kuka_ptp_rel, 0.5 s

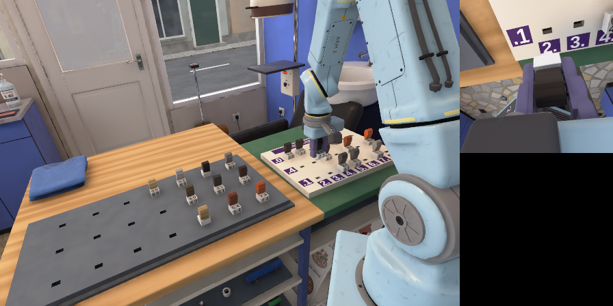R joints 51 24 -7 130 0 30 -30, 265 -318 113, 1 0 -100, -67 -75 0, 25. Torso joints 573. Base. Camera 178 362 495, 41 -78 -48, -91 -41 -10

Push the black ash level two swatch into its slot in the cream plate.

PTP_REL {A1 1.04, A2 1.88, A3 0.53, A4 0.31, A5 1.26, A6 -2.49, A7 -0.47}
GRIP(0.0)
